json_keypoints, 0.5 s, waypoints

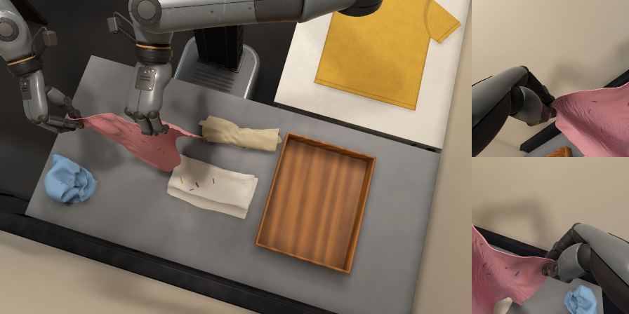R 604 -68 407, 5 52 -85, 99 8 10, 0, tips 17 39 124, 24 51 125, 6 48 125, -13 47 121. L 574 123 486, 30 14 -94, -95 -5 -31, 0, tips 14 -42 123, 24 -49 124, 6 -51 125, -13 -48 121. Base. Camera 721 349 1165, -19 -6 -98, -30 95 0
{"right": {"points": [598.4, -130.7, 508.7, 594.1, -68.6, 405.6, 614.0, -67.0, 407.7], "thumb": [16.7, 39.2, 124.3], "index": [23.8, 51.4, 125.2], "middle": [5.6, 47.6, 124.7], "ring": [-12.6, 47.2, 120.7]}, "left": {"points": [538.2, 105.2, 599.4, 564.5, 122.1, 483.1, 583.5, 123.0, 489.3], "thumb": [13.5, -42.4, 122.9], "index": [23.6, -48.6, 124.3], "middle": [5.6, -50.8, 125.0], "ring": [-12.6, -47.8, 121.2]}, "base": [0.0, 0.0, 0.000]}

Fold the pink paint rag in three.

{"right": {"points": [578.9, -137.3, 559.4, 585.3, -101.3, 444.7, 605.1, -100.9, 447.7], "thumb": [20.7, 68.2, 111.5], "index": [21.9, 33.6, 117.2], "middle": [5.6, 39.7, 120.5], "ring": [-13.0, 47.1, 120.8]}, "left": {"points": [553.9, 117.7, 584.4, 572.4, 111.3, 465.6, 591.8, 111.7, 470.3], "thumb": [19.7, -66.3, 111.9], "index": [22.4, -33.7, 117.0], "middle": [5.6, -42.6, 120.8], "ring": [-13.0, -47.7, 121.3]}, "base": [0.2, 0.0, 0.000]}
